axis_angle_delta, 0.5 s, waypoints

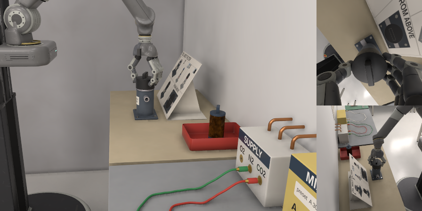R 576 11 177, 1 0 -100, 84 -54 1, 81, tips 0 -52 176, 30 43 178, 0 52 178, -30 42 177. Base. Camera 430 -1439 508, 14 94 -30, 99 -14 2

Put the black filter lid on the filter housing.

position: 0.0 0.0 0.0; rotation: 0.00 0.01 -1.00 61.2; gripper: 6.6; thumb: 0.0 3.2 -0.7; index: 0.0 -1.5 -0.2; middle: 0.0 -2.2 -0.3; ring: 0.0 -1.3 -0.2
base: 0.0 0.0 0.0
